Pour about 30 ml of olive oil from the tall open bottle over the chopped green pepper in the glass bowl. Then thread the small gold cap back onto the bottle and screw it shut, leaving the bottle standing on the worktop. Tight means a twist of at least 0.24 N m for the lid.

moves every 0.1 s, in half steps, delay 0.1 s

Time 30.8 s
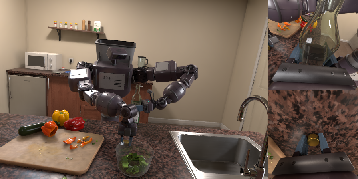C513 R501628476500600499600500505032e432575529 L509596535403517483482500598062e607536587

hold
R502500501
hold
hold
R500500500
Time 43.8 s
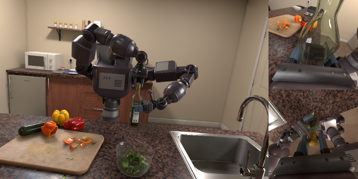C513 R511561537499600500402499519032e431486553 L509596534403517483483499598062e607536587

R501504498499528497500
R501504498499520497500
R501504498501512498500
hold
hold
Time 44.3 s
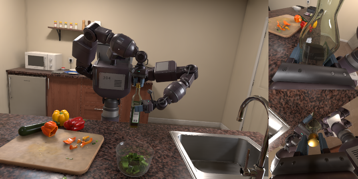C513 R511561537499600500407499536032e432485555 L509596535403517483483499599062e606536587

R501504498499504497500
R503504499499514497500
R503504499498518499500
R503504499498512499500
hold
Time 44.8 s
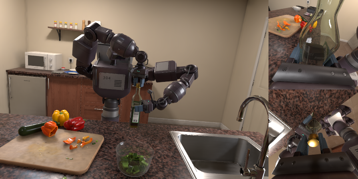C513 R511561537499600499410499543032e432484555 L509596535403517483483499599062e607536587

hold
R503504499501506498500
R503504499501514498500
R502504501499518497500
R502502501499514497500
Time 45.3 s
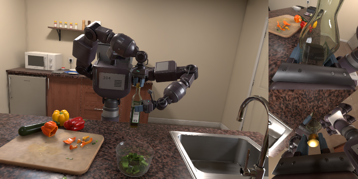C513 R511561536499600500413499548032e433484556 L509596535403517484483499599062e607536587

hold
hold
R500500500500500500500 L500498500500500500500
hold
hold
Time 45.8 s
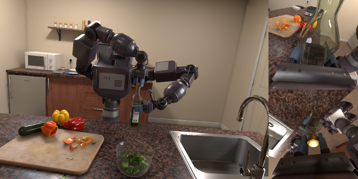C513 R511561537499600500414499551032e433483556 L509596535403517484484499599062e606536587

hold
R500500500500500500525 L500500500500500500532
hold
hold
hold
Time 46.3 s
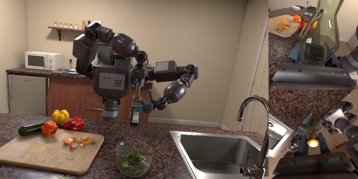C513 R511561537499600500414499551037e433483556 L509596535403517484484500599074e606536587

hold
hold
L502500501
R500492500 L508500503500498500500
R502482501499502497500 L519498503
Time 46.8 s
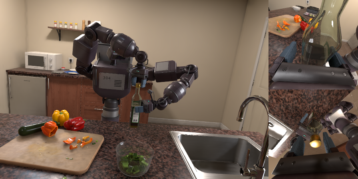C513 R511561537499600500414499551057e433483556 L509596535403517484483499599094e607536587

R500466500 L537494505498498499500
R497456501498500496500 L552490508
R493450500493500493500 L563488510501498498500
R487452498489500488500 L565488510501498496500
R481462497486500481500 L562488508499494490500
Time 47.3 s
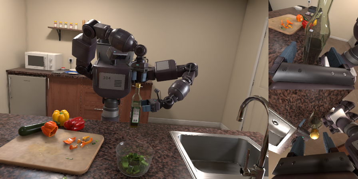C513 R510550536504600496415505552057e429480559 L522593537403518482481500598094e609533598

R477472495481500475500 L554490505499488483500
R473478494480500472500e431474514 L545490501502484475500
R472478496478500471500e426484506 L539490499503482471500
R473480494478500471500e426490504 L537490498501480469500
R473480494478500471500e429492506 L537490498501480469500
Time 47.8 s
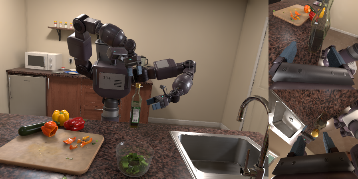C513 R504543535528594479420535548057e412473563 L535591538412537470469503595094e611529616

R473478494478500471500e431492510 L538488497502480468500
R472478496478500471500e436492513 L537490498502480468500
R472478496478500471500e441494516 L534492499500482471500
R473478497477500473500e445496518 L529494500501484477500
R476480496481500475500e451500513 L520496499501488484500
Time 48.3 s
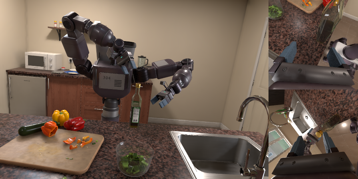C513 R496537534551577462433564538057e394470566 L545588538432559456455513588094e610527630

R481484497484500480500e457506503 L512496501501494491500
R487490498490500486500e467510492 L506498499501498496500
R493494500494500491500e478512490
hold
R498500499 L502500501
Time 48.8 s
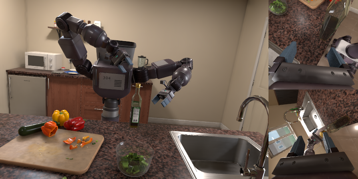C513 R492534533562564454444577531057e384472566 L548587538438564454452515586094e609525632

hold
hold
hold
hold
R501502498 L500502500
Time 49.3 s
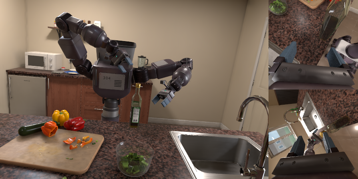C513 R492534533562564454444577531057e384472566 L548587538438564454452515586094e609526633

L500502500
R499500497
hold
R500500500
hold
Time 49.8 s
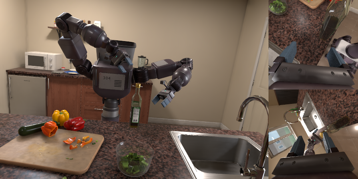C513 R492534533562564454443577531057e384472566 L548587538438564454452515586094e609526632

hold
hold
hold
hold
hold
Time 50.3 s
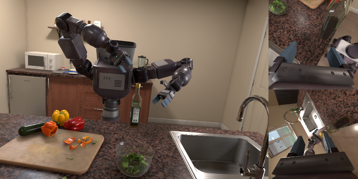C513 R492534533562564454443577531057e384472566 L548587538438564454452515586094e609526632

hold
hold
hold
hold
hold
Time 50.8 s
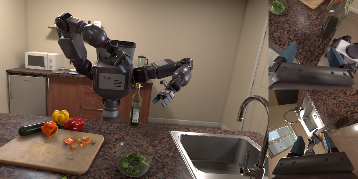C513 R492534533562564454443577531057e384472566 L548587538438564454452515586094e609526632

hold
hold
hold
hold
hold
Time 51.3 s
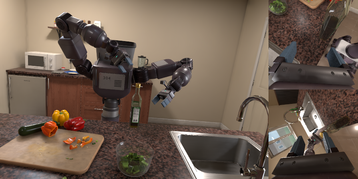C513 R492534533562564454443577531057e384472566 L548587538438564454452515586094e609526632

done
